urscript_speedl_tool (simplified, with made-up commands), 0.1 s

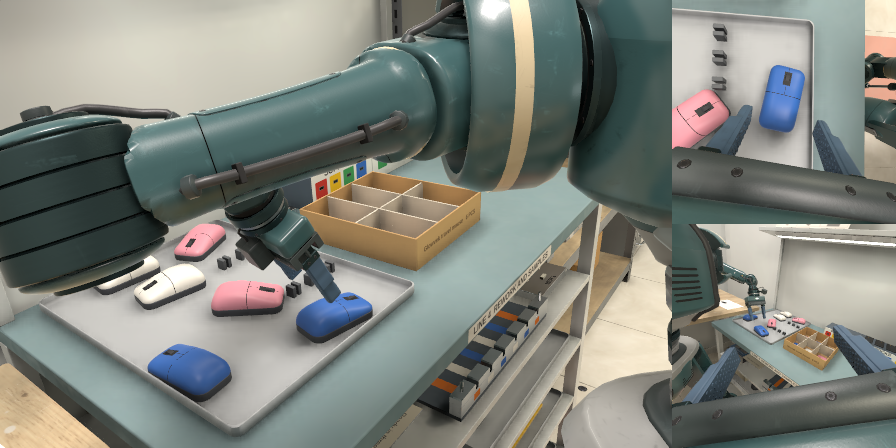R 568 132 747, -100 7 2, 0 -38 93, 110. L -59 366 638, 35 89 29, 64 0 -77, 72. Base. Camera 455, -3 41 91, 100 7 0

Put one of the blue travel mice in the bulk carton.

right: speedl(in_tool([0.000, 0.000, 0.000, 0.00, 0.00, 0.00]), a=5)
right: rq_move(0)
left: speedl(in_tool([-0.051, -0.011, 0.122, -0.03, 0.00, 0.06]), a=5)
left: rq_move(88)
set_base([0.000, 0.000, 0.00])
